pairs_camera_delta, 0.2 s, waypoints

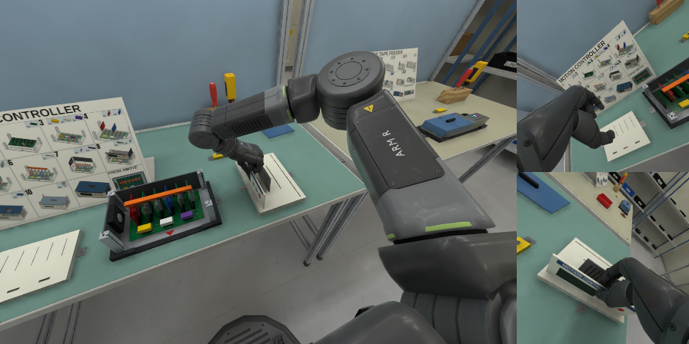R -27 -3 611, 3 70 72, 92 -29 25, 0, tips 15 42 124, 23 54 125, 7 54 126, -10 40 62, -21 40 56. L -479 36 278, -2 71 70, 40 65 -65, 30, tips 15 -15 124, 15 -78 126, 6 -44 74, -10 -40 66, -22 -38 59. Base. Camera 504, 2 -71 -70

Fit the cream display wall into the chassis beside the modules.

R: position x=+1 y=-11 z=-11 rotation rx=+0.1 ry=+0.0 rz=+0.0 thumb thumb_x=+2 thumb_y=+21 thumb_z=-9 index index_x=-2 index_y=-10 index_z=-4 middle middle_x=-2 middle_y=-12 middle_z=-6 ring ring_x=+0 ring_y=+0 ring_z=-3 little little_x=+0 little_y=+0 little_z=-1 | L: position x=+0 y=+0 z=+0 grip=-1 thumb thumb_x=+0 thumb_y=+1 thumb_z=+0 index index_x=+0 index_y=+0 index_z=+0 middle middle_x=+0 middle_y=+0 middle_z=-1 ring ring_x=+0 ring_y=+0 ring_z=+0 little little_x=+1 little_y=+0 little_z=+0 | base forward=+0 left=+0 turn_left=+0.0
